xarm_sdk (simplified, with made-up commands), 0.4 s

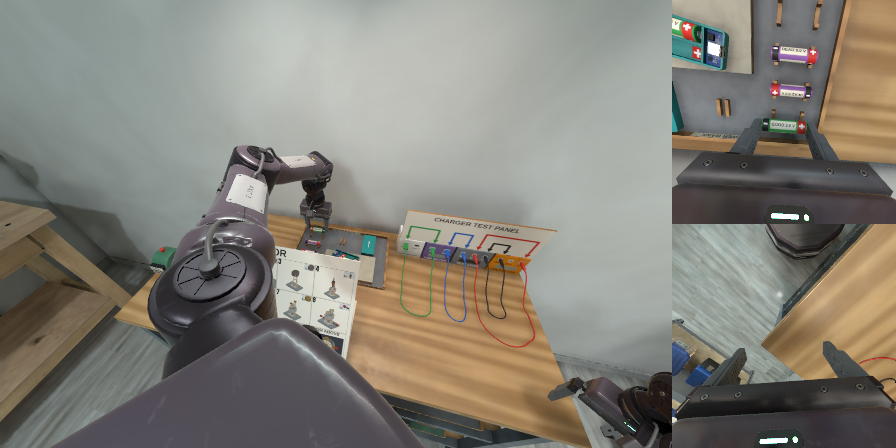R 563 -174 82, 0 0 -100, 0 100 0, 110. L 421 655 69, 0 0 -100, -67 75 0, 63. Base. Head 55 43. Camera 105 72 705, 42 60 -68, 82 -57 0
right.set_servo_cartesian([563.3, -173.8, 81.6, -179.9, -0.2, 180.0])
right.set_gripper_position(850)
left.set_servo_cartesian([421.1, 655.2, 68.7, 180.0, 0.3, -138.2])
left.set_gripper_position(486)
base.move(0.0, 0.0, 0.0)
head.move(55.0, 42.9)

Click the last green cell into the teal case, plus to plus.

right.set_servo_cartesian([562.5, -174.5, 81.7, -180.0, -0.1, 180.0])
left.set_servo_cartesian([440.5, 544.3, 89.6, 180.1, -0.1, -145.3])
left.set_gripper_position(414)
base.move(0.0, -0.2, 0.0)
head.move(54.9, 42.9)
